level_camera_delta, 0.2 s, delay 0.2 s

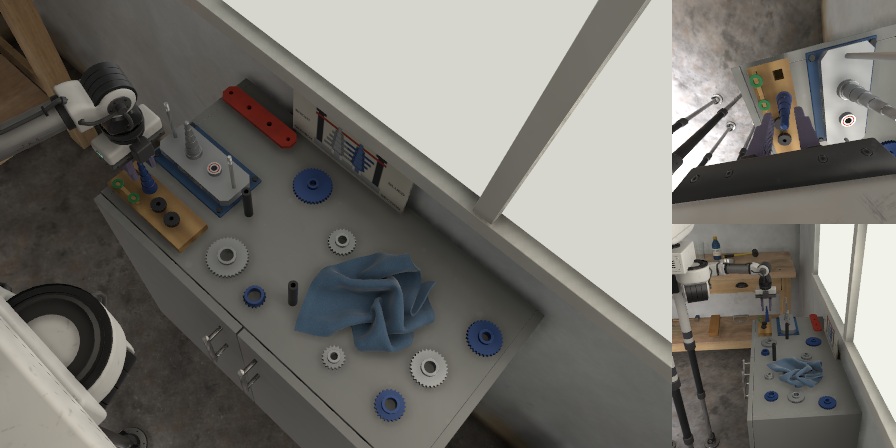R -287 980 581, 0 100 1, 67 0 75, 29. Base. Camera 1081, 7 90 44, 100 -7 0

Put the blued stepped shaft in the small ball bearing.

R500508501
